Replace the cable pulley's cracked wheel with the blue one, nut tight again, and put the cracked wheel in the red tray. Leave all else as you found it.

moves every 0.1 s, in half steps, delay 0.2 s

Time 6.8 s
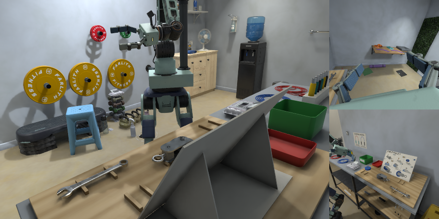C521 R448505487408508462463456582138e502435573

hold
B501498501
B505494505
B510488510
B515483514
B520477518
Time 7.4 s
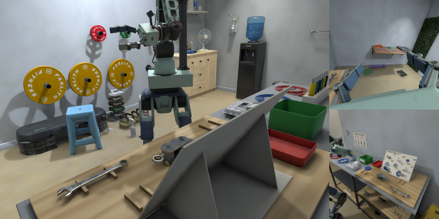C521 R448505486408507461462456582138e501435572

B524473522
B526470525
B528468527
B529466528
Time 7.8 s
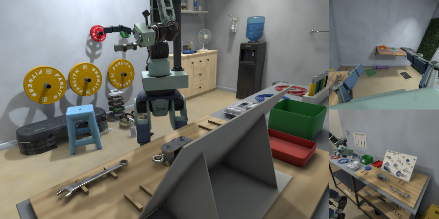C521 R444505472411508456457456579138e494435563

B530466529
B529467528
B528469526
B525472523
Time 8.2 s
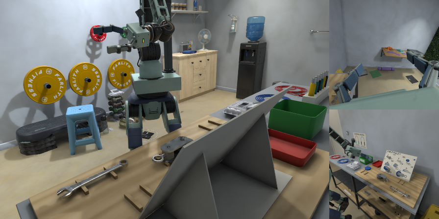C521 R441505454415508448450456575138e483435549

B522475521
B518479518
B513484513
B508490508
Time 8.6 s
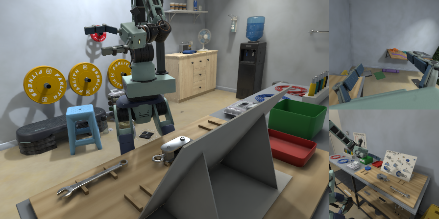C521 R440505438419508442445456571138e474435535

B504495504
hold
hold
R502508494501500496497
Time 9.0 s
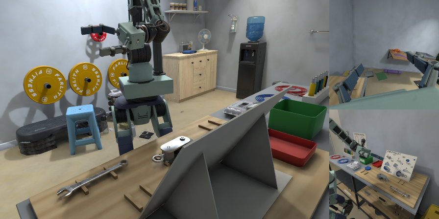C521 R440505433420508440444456570138e471435530

R503520485504500491490
R504534474506500485500
R507548463506500477491
R510560455508500471500
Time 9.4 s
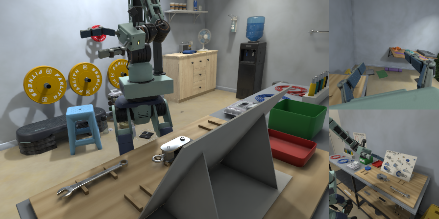C521 R440508431420513441442458569128e472436529

R511566451512502469487
R509570450512502467500
R512572449512500467487
R511574451512500467500
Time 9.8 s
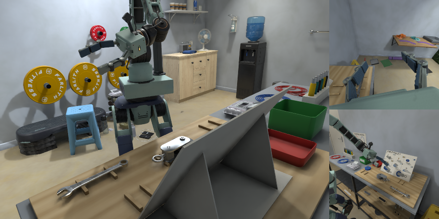C521 R442522421424533444435466568110e474437521

R512576449512502467488
R512578449512504467500
R512578449513504468487
R512580449515502466500
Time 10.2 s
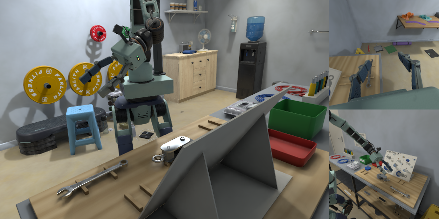C521 R445538410434556450429477567092e476440511

R512582449512504467488
R512582449512504467500
R512582452513504468488
R511584451515506469500
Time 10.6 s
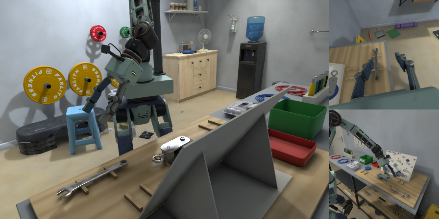C521 R448556399448575459428487568075e475447496

R511584451514506471489
R510580455511504471500
R509568464510504475497
R506548475507504483500
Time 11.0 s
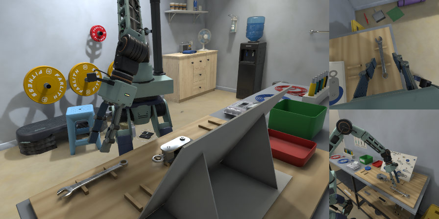C521 R451575388465589471429496571058e468458480

R504532484504502488500
R503514492
hold
hold
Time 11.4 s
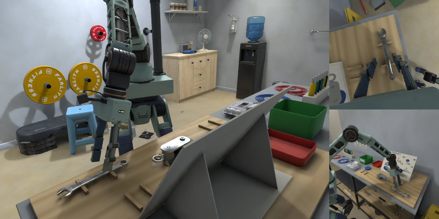C521 R452584382475594477431500572056e460468471

hold
R496506499500500500496
R493512500500502500489
R487522498
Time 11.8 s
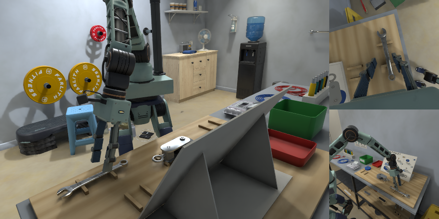C521 R452584382476594476431500572056e460468471

R485528497500502500494
R484532498
R487532498500502500500
R491526499
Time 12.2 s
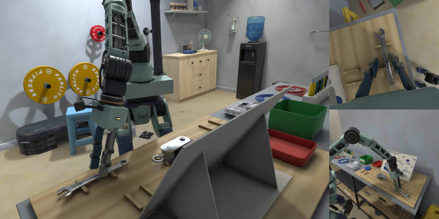C521 R449589382475594477432500573041e459470469

R496516499
R500510500
R502506501
hold
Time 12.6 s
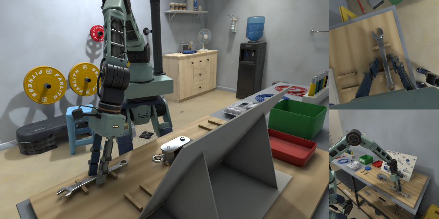C521 R448594382475594477433500574041e459473466

R500500500
R500500500500500500460
hold
hold
hold
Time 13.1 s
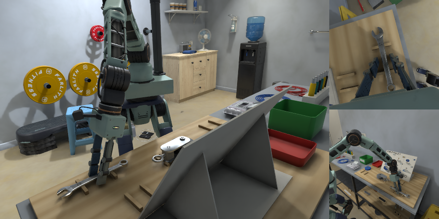C521 R448595382475594477432500574040e459474466

hold
hold
hold
hold
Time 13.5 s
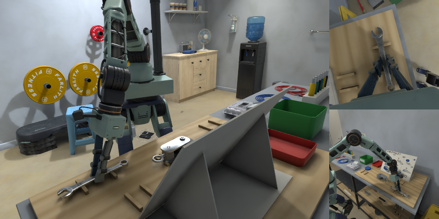C521 R448595382475594477432500574017e459474466

R500492500
R500482500
R503468502
R508458506
R523456519500498500500
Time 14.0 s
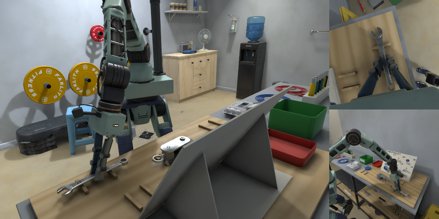C521 R448592382475594477432500574017e459473467

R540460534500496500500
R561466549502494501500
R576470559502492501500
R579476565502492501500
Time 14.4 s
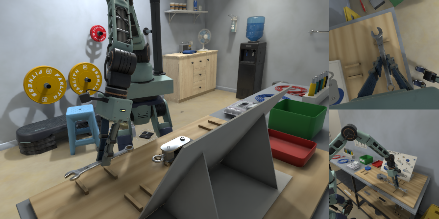C521 R454583387476594476431501572017e461466472

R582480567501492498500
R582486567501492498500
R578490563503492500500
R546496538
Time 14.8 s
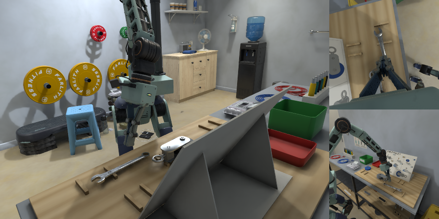C521 R472578402477594474426501568000e469456483

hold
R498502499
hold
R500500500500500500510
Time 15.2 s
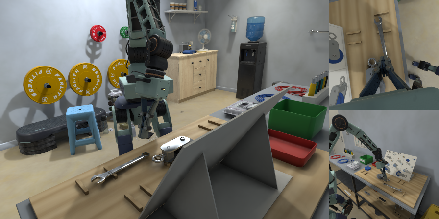C521 R480577409478594474425500566000e473452488

R492502494500500500508
R483506486500502500523
R469516471
R457526457500502500536
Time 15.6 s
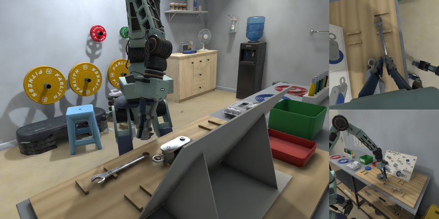C521 R479578408478594475425500566007e473452487

R451532452500504500500
R451534455497504500525
R461528462497502500500
R473520476500502500500
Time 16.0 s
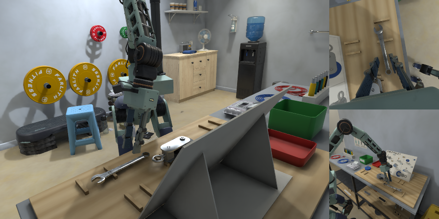C521 R470583399477594476426500568044e469458480

R487510488
hold
R500500500
hold
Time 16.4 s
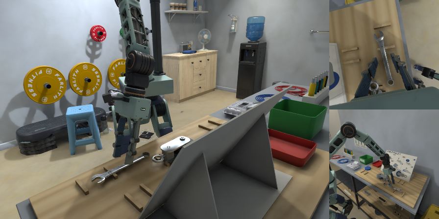C521 R465587394477594476427500568048e467463475

R500502500499500502497
R502506501
R502512501500500500493
R500520500
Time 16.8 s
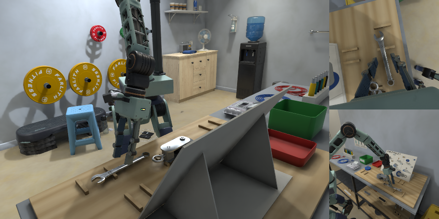C521 R465587394476594475427500569046e467462475

R501526498
R503526500
R502522501
R500516500
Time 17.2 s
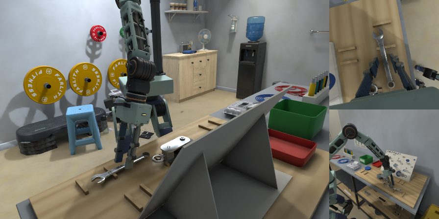C521 R466592394476594475427500569041e468465473

R500510500
hold
hold
R500502500500500500460
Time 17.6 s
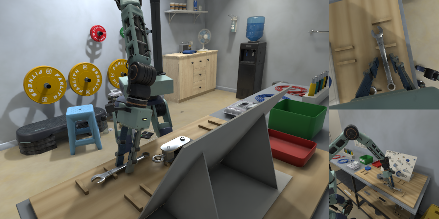C521 R466595394476594475427500569041e469466472

hold
hold
hold
hold
hold
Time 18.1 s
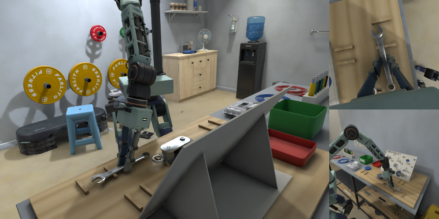C521 R466595394476594475427500569018e469466471

hold
hold
R500494500
R500484500
R500470503
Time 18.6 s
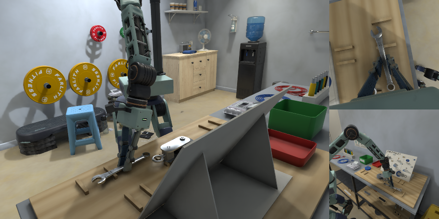C521 R466595394476594475427500569017e469466471

R504460505
R518456513500498500500
R531458525501496498500
R550462541501496498500
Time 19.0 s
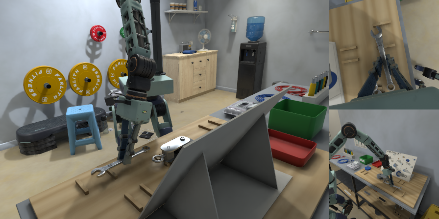C521 R466588395477594475427500568017e468463474

R563466553503496500500
R572472561503494500500
R575478564503492500500
R575482564504492498500
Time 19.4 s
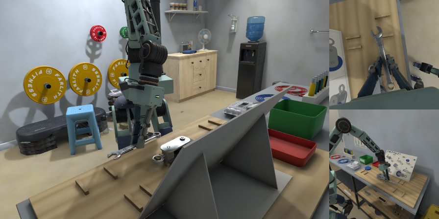C521 R478580405478594475425500566017e471456483

R578486563504494498500
R579490565504494498500
R576492565503494500500
R576494565503492500500
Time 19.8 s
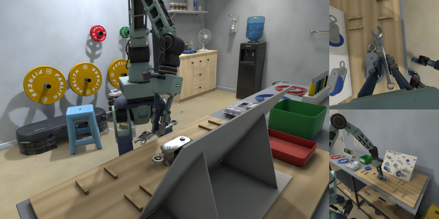C521 R495577420481595475421500561017e477450491

R578498566502492497500
R576504565502492497500
R576508562502492497500
R568514556503494500500
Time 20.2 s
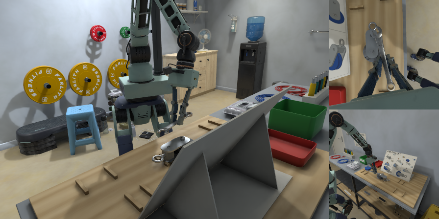C521 R511576435483595475418500557017e482447498

R555518547503496500500
R537522531
R520522517501498498500
R507518507
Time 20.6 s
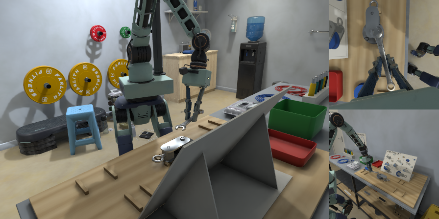C521 R525579446485596476416500554017e488447500

R503512502
hold
R500500500
hold
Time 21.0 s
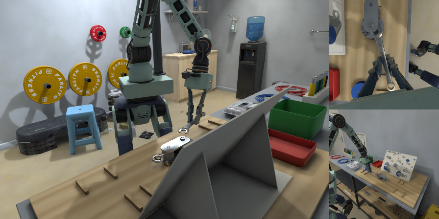C521 R527583448485596477415500553017e491449498

hold
R499502494
R501504488500502500500
R501508481500504500500
R501510478500504500500
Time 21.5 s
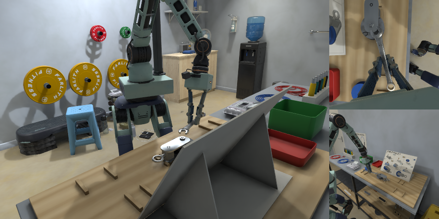C521 R527583447485596477415500553017e491449498

R500506480498504499500
R497502483
R498498489
R497498490
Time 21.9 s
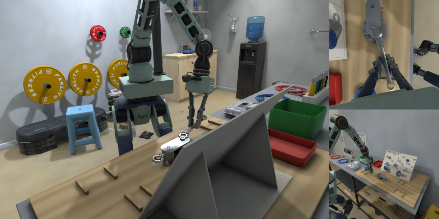C521 R527585443485596477417500556017e492451495

hold
hold
R498500496
R498500499
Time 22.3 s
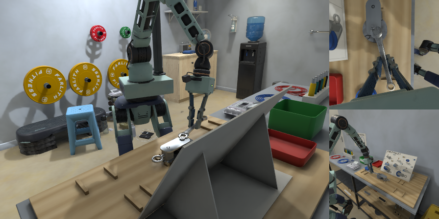C521 R527585442485596477417500556017e492452494

R501498506
R504498515
R504498515
R503500510
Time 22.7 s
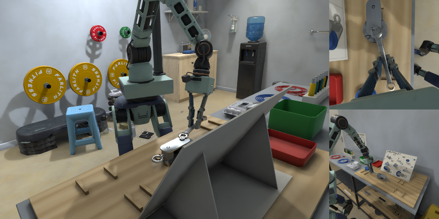C521 R527585443485596477417500556017e492451495

R502500504
hold
hold
hold
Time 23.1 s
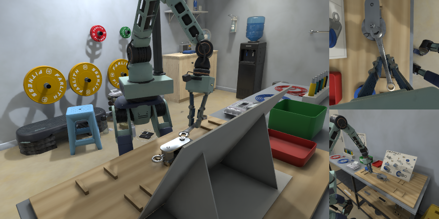C521 R527585444485596477417500556017e493451496

R500498497
R499498492
R497498488
R495498486500502500500
R497498488
R497500490
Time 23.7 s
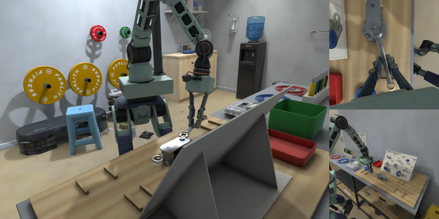C521 R527585443485596477417500556017e492451495

hold
hold
hold
hold
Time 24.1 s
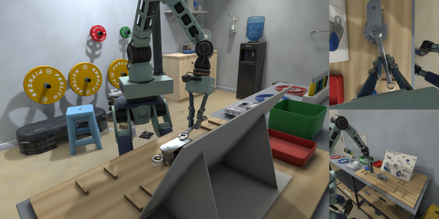C521 R526585441485596477417500556017e492452494

R500498497
R497498493
R496498492500498500500
R494500491500496500500
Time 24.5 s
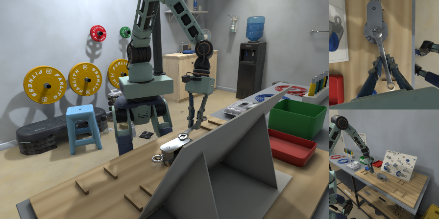C521 R526585441485596477417500556017e492452494

R491498496500492500500
R486498502500484500500
R484498506499480502500
R481498506499474502500
